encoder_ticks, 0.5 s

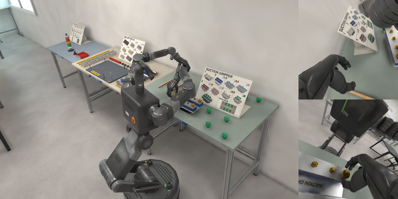R joints 102 -11 -91 55 131 -104 -106, 395 119 952, 1 -1 -100, -100 5 -1, 38, tips 15 21 124, 24 73 126, 6 73 125, -10 40 66, -22 39 60. L joints 123 43 -112 67 126 -61 -28, 621 260 1042, 0 -1 -100, -70 71 -1, 47, tips 15 -16 124, 24 -77 125, 6 -77 125, -10 -41 66, -22 -40 59. Torso joints 226. Base. Camera -577 -1288 2066, 39 74 -55, 85 -52 -11
3212,1921,1017,2672,3539,862,846,38,15,21,124,24,73,126,6,73,125,-10,40,66,-22,39,60,3445,2541,773,2813,3479,1355,1728,47,15,-16,124,24,-77,125,6,-77,125,-10,-41,66,-22,-40,59,226,0,0,2048

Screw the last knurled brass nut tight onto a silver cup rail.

3209,1926,1019,2671,3540,858,841,38,15,21,124,24,73,126,6,73,125,-10,40,65,-21,39,60,3445,2541,773,2813,3479,1355,1728,47,16,-16,124,24,-78,125,6,-77,125,-10,-41,66,-22,-40,60,226,0,0,2048
